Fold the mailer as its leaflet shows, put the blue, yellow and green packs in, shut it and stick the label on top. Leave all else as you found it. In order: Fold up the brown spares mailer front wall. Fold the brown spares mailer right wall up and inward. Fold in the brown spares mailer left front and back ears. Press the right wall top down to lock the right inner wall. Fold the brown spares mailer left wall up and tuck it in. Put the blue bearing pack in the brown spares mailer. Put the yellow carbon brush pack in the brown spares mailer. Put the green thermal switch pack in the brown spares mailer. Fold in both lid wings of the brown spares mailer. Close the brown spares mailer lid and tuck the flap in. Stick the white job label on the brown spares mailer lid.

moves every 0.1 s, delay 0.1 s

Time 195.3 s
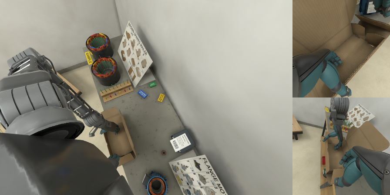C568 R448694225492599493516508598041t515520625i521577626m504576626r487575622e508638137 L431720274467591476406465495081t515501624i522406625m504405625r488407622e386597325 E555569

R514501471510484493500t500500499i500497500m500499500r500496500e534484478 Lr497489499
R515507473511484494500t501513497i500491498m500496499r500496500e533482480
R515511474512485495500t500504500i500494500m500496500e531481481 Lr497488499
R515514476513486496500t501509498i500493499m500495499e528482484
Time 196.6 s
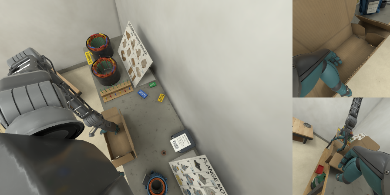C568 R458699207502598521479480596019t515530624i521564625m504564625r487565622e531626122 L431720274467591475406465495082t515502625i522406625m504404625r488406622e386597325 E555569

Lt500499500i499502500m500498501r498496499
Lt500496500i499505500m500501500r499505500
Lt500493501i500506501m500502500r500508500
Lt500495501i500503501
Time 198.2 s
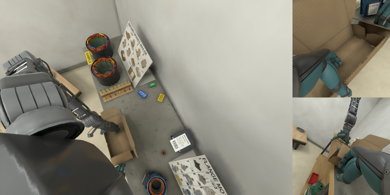C568 R456718217498591540480460590019t515530624i521564625m504563625r487565622e526634134 L432722274474593476404472494077t516502624i521411626m505410623r488415621e383598322 E555569

R499493519516500504500
R499492520517500504500
R498489518516500504500
R496488518511500503500
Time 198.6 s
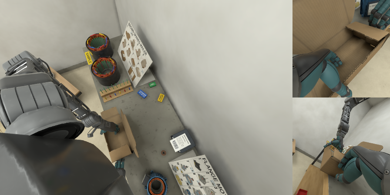C568 R456715226494580559483441579019t515530624i521563625m504564625r487565622e526637141 L432722274474594476404472494079t516504624i521411626m505410623r488415621e383598322 E555569

R495488520504500501500i500502501
R494491520497500499500t500495500i500512502m500505500r500505500
R494495518491500498500i501519503m500509501
R495499514487501497500i501525505m500510502
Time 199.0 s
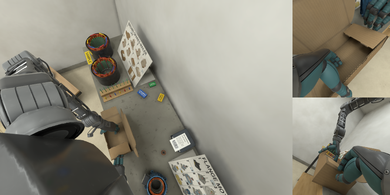C568 R454711232493575565484435574013t515529624i520552621m504562624r487566622e526639145 L432722274474594476404472494079t515505624i521411626m504410623r488415621e383598322 E555569

R496500512486501497500t500498500i501531507m500502500
R496501511486500497500t500496500i501537508m500502500r500503500
R497502512486498497500i501542508
R497502512486497498500i501546507
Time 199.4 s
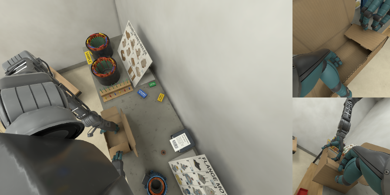C568 R453711234496587550481451585021t515524624i520550617m504571625r487571622e522638140 L432722274474594476404472494079t515505624i521411626m504411623r488416621e383598322 E555569

R499503511486496498500i502545505
R500503511486496497500i502544504
R500504511485497497500 Lr500496501
R500507510485496497500t500498500i502539501m500499499r500502500 Lm500493502
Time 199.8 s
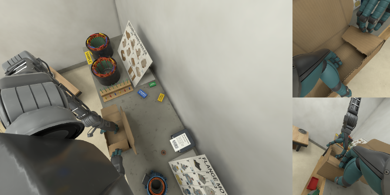C568 R452710236497595532475469592034t515521624i521566622m504575626r487573622e521638140 L431722274474594477404471493074t515502625i521411626m504414623r488418621e383598322 E555569

R500510507485495497500i501518500
R501509500486494498500i499482502 Li500499500
R500507499486494498500i499474502m500498501
R501509498486494498500i499480500e510502529
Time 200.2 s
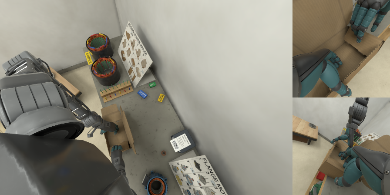C568 R452712239499599514469487594050t515520624i522594625m504576625r487574622e525641150 L431722274474593476404471494074t515501625i521411626m504414623r488418621e383598322 E555569

R502511497485495497500
R503511495488496497500m500495501
R503510492492498498500i500497500 L497506497
Rm500494501
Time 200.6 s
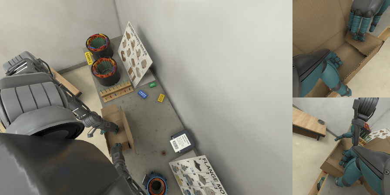C569 R454718238501600499462502592041t515519624i521575625m504576625r487575622e531646158 L433727271474593476404471493074t515501625i521411626m504414623r488418621e385603319 E555569

hold
Rm500493500
R502508494i500497500m500493500
R501505500496501499500m500492500
R500505505
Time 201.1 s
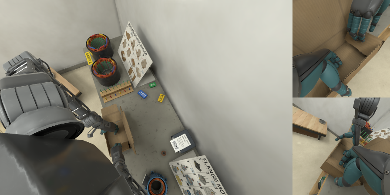C569 R454717238501600498461503592041t515520624i521574625m504576625r487575622e531646159 L433727271474593476405471493074t515501625i521411626m504414623r488418621e385603319 E555569

R500509508
R500512506498499500500t500505500m500501500r500494500
R501512501i500501500m500503500
R502511497t500505500r500494500
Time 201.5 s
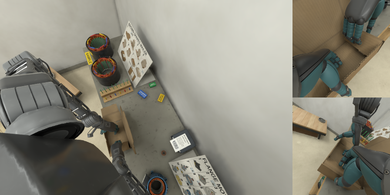C568 R451715245502600496463505593036t515520624i521572625m504570625r487573622e526642165 L431722274473593476404471494074t515501625i521411626m504414623r488418621e383598322 E555569

R502511495t500504499i500498499m500498500r500496500
R502511494t500507498i500495499r500498500
R503511493
R504512491
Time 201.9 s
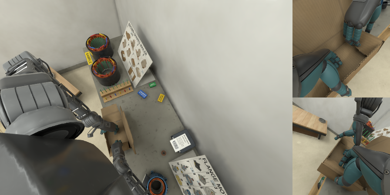C568 R451717245502600497462504592035t515521624i521571625m504572624r487568622e525643165 L431722274473593476404471494074t515501625i521411626m504414623r488418621e383598322 E555569

R504512490499500500500
R504512490
hold
hold
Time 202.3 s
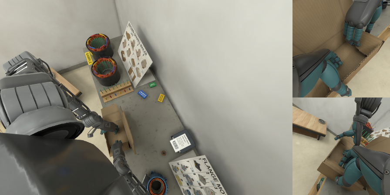C569 R454722242501600499461501592034t515522624i521571625m504572624r487568622e528647162 L433727271474593476405471493074t515501625i521411626m504414623r488418621e385603319 E555569

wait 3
L495500496
L492493496
L491480497
L493467500i500495500m500497500r500490500
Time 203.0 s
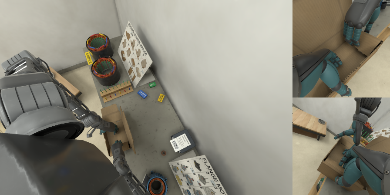C568 R451717245501600499462501592034t515522624i521571625m504572624r487568622e525642164 L430721273472593476405470494077t515501625i521410626m504409625r488414622e383597322 E555569

L493460502t500500499
L492461501t500506500i500491500m500493500r500488500
L488476498495502502500t500512498i500488498m500487500r500490500
L483494494491503504500r500492500
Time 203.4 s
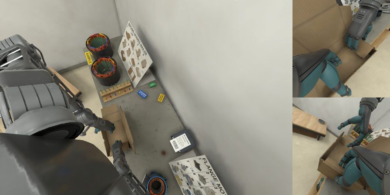C568 R452717245501600499462501592034t515523624i521571625m504573624r487568622e525642164 L426706274471593475405469494083t515502625i521404626m504405625r488404622e384584330 E555569

L480503493488504504500r500493500
L481502493486504503500i500498500
L485500497486502501500
L489498500486500498500
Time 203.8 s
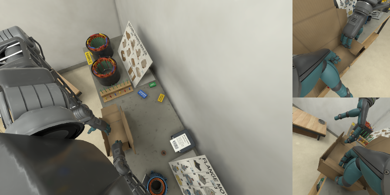C568 R452717245501600499462501592034t515523624i521571625m504573624r487568622e525642164 L419704272465586463407464504096t515512623i521394624m504394625r488393622e386580333 E555569

L493497501489499497500
L497497503492498496500
L500498505494497496500
L500497507495497496500
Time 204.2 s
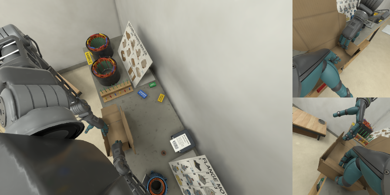C568 R452717245501600499462501592034t515523624i521571625m504573624r487569622e525642164 L416703272469580450405469509096t515512623i521394624m504393625r488393622e384578331 E555569

L504497511496496494500e498497499
L507496515496495492500e502496503
L510496520498493489500e503496504
L513495525500491487500e504497504
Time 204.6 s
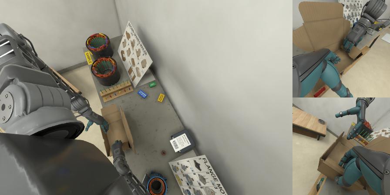C568 R452717245501600499462501592034t515523624i521571625m504573624r487568622e525642164 L418701276478579443403477506096t515512623i521394624m504393625r488393622e382576330 E555569

L515495530502490487500e504496505
L515495533504491488500e506496506
L512498532505492490500e508498507
L510504535506495494500e507500506
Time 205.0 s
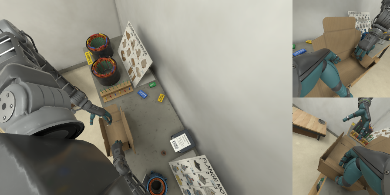C568 R452717245501600499462501592034t515523624i521571625m504573624r487568622e525642164 L424699289500582443400495493096t515512623i521394624m504393625r488393622e384575332 E555569

L509510539506498498500e506502504
L508513540506500501500e505504503
L508515539506500501500e502507500
L507521535506500501500e497516494
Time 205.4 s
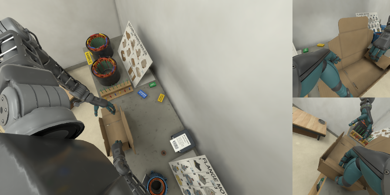C568 R452717245501600499462501592034t515523624i521571625m504573624r487568622e525642164 L428702305506586450401501489096t515512623i521394624m504393625r488393622e387575335 E555569

L507526528505500501500
L507526517
L505521509502500500500
L503512503501500500500
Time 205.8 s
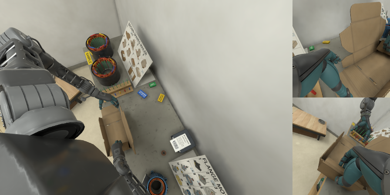C568 R452717245501600499462501592034t515523624i521571625m504573624r487568622e525642164 L431711317505590456401500489096t515512623i521394624m504393625r488393622e385583331 E555569

hold
hold
hold
hold
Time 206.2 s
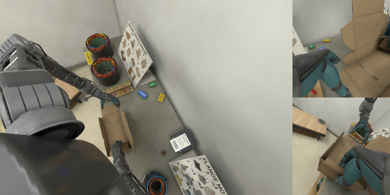C568 R452717245501600499462501592034t515523624i521571625m504573624r487568622e525642164 L432714319505590457401500489096t515512623i521394624m504393625r488393622e385587330 E555569

hold
L500501498
hold
hold
L501500498
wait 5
Lt500501500i500499499
Lt500506498i500492496m500496498r500499499
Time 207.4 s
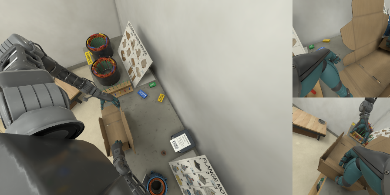C568 R452717245501600499462501592034t515523624i521571625m504573624r487568622e525642164 L432714318505590457401500489096t515512623i521394624m504393625r488393622e385587330 E555569

Lt500514493i500484491m500488493r500492495
Lt502519487i500480487m500482488r500485490
Lt503517487i500481486m500482487r500484489
Lt499510490i500489490m500488490r500485488
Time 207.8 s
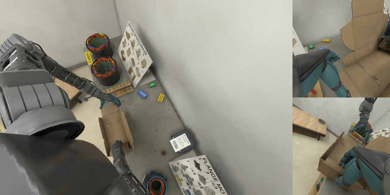C568 R452717245501600499462501592034t515523624i521571625m504573624r487568622e525642164 L432714318505590457401500489096t516526616i521382618m504382618r488385617e385587330 E555569

Li500494493m500494494r500490492
Li500498497r500494495
hold
L502504495
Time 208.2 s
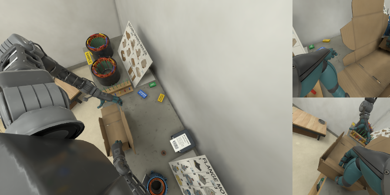C568 R452717245501600499462501592034t515523624i521571625m504573624r487568622e525642164 L432714318505590457401500489096t515536606i521371607m504370608r487370605e385587330 E555569

L504511488499500500500
L505516482497500500500
L505517480497500499500
L500513482497499499500
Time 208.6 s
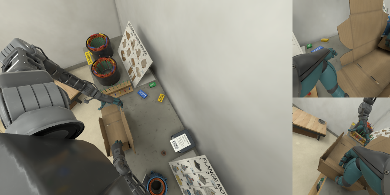C568 R452717245501600499462501592034t515523624i521571625m504573624r487568622e525642164 L433717315505589455401500489096t515536606i521370607m504370608r487369605e385591328 E555569

L491507483497498500500
L486503486496497500500
L486501485495497500500
L492501484494496499500
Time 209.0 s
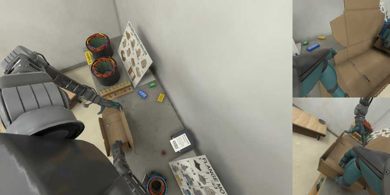C568 R452717245501600499462501592034t515523624i521571625m504573624r487568622e525642164 L430721308507587451401500486096t515536606i521370606m504370608r487369605e383595324 E555569

L498501483492494499500
L504501482491492499500i501501501
L507501482491492500500
L507500482491492500500t501500500
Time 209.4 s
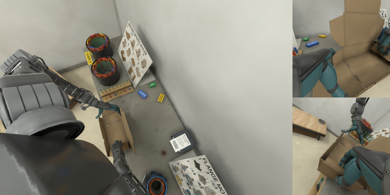C568 R452717245501600499462501592034t515523624i521571625m504572624r487568622e525642164 L429721302513581443403500478096t514536606i520369606m504370608r487369605e382597322 E555569

L509500483491492499500t503500500i501501501
L509501483491493499500
Rt504512499i500501501 L509501485492493499500t505500500
L508501486493493499500
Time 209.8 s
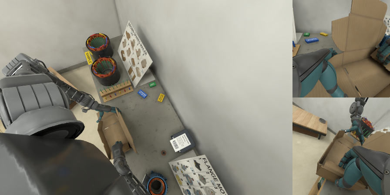C568 R452718243502600498462503592038t512517624i521568624m504571624r487569622e526642164 L431720296518574435405496468096t513536606i521371607m504370608r487369605e382599320 E555569

Rt506515499i500499500r500498499 L507501486493493499500t504500501
Rt504515498m500497500 L506500489495494499500
Rt504516498i500497499 L504500495
hold
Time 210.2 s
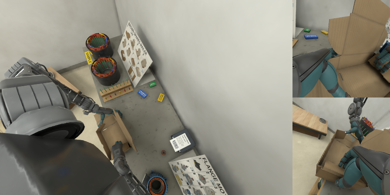C568 R452718243502600497461503592039t511517624i521568625m504572624r488571622e526642164 L435720291525567430408493461096t516537606i522371607m504370608r487369605e382602317 E555569

Rt504517498m500496500r500498500
Rt505518498i500497500
Rt505520497m500495500 Lt500499500
hold
Rt505522496i499496499m500494499r500497499 L500500501t499499500
hold
Rt505524495i500495498 Lt499500500
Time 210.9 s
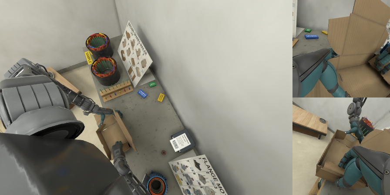C568 R452718243502600497461503592037t511517624i521567625m504572625r488571622e526642164 L435720291526567430409494460096t516536606i522371607m504370608r487369605e382602317 E555569

L500500501
Rt505525495i500495499m500493499
L499500501500499500500
R501507498 L496501503500496500500
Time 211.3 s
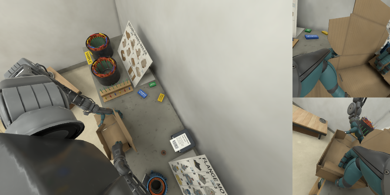C568 R452718243502600497461503592037t511517624i521566624m504572625r488571621e526642164 L435720291526567430409494460096t515537606i522371607m504370608r487369605e382602317 E555569

R501508499 L493501504500492499500
R501509498 L492501505500489499500
R501509498 L491501504501489499500
L490501505501489499500
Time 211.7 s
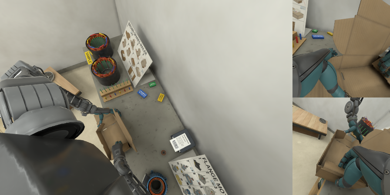C568 R452718243501600497461503592037t511517624i521566625m504572625r488570621e526642164 L433720293534567434414495450096t515536606i522371607m504370608r487369605e380602314 E555569

L489501503501489499500
L488501501501489499500
L487501499501490499500
L487501497500490499500
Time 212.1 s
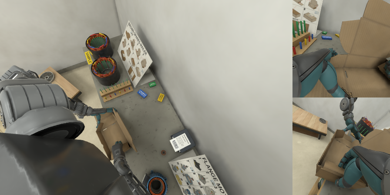C568 R452718243501600497462503592037t511517624i521566625m504572625r488570621e526642164 L428721294545567441422497437096t515536606i522371607m504370608r487369605e376602309 E555569

L489502495501489500500
R501509498 L492501491501489500500
L496501489500490500500
L499501491500491500500i499500500
